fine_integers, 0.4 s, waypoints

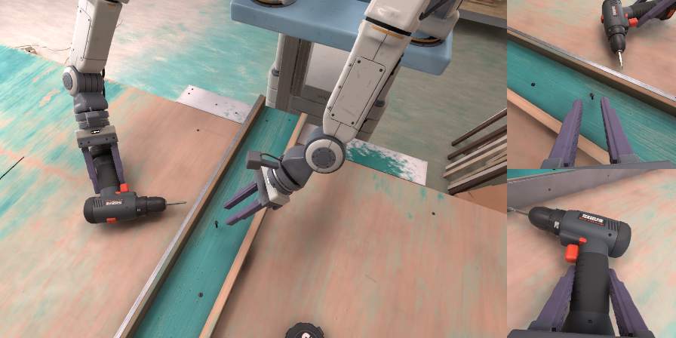R 840 -362 32, 58 46 -67, 70 -70 13, 43. L 812 -59 86, 37 -56 -74, -83 -55 0, 26. Camera 1069 71 659, -54 -19 -82, -38 92 4
84034,-36220,3241,-24609,-11025,-11674,4316,81224,-5932,8577,23345,-12546,8958,2612

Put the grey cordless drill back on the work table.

83891,-36389,2258,-24600,-10812,-11687,3311,82511,-7919,5871,23340,-12569,9005,2600
